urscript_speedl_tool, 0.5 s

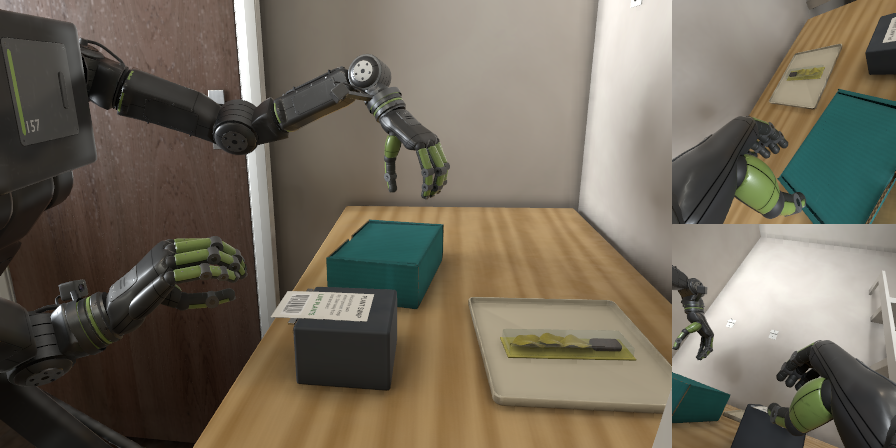R -140 238 601, 88 29 38, 34 -94 -5, 30, tips 15 24 124, 21 69 126, 4 69 125, -13 70 122, -27 72 110. L 125 199 910, 0 100 0, -70 0 71, 62, tips 15 -9 125, 21 -85 125, 4 -85 125, -13 -86 122, -28 -88 109. Base. Camera 347, -1 28 96, 100 3 0

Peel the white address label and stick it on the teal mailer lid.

speedl(in_tool([-0.022, -0.021, 0.050, -0.01, -0.02, -0.02]), a=5) # right
rq_move(177) # right
set_thumb([0.000, 0.000, 0.000]) # right
set_index([0.000, 0.000, 0.000]) # right
set_middle([0.000, 0.000, 0.000]) # right
set_ring([0.000, 0.000, 0.000]) # right
set_little([0.000, 0.000, 0.000]) # right
speedl(in_tool([0.000, 0.000, 0.000, 0.00, 0.00, 0.00]), a=5) # left
rq_move(92) # left
set_thumb([0.000, 0.000, 0.000]) # left
set_index([0.000, 0.000, 0.000]) # left
set_middle([0.000, 0.000, 0.000]) # left
set_ring([0.000, 0.000, 0.000]) # left
set_little([0.000, 0.000, 0.000]) # left
set_base([0.000, 0.000, 0.000])
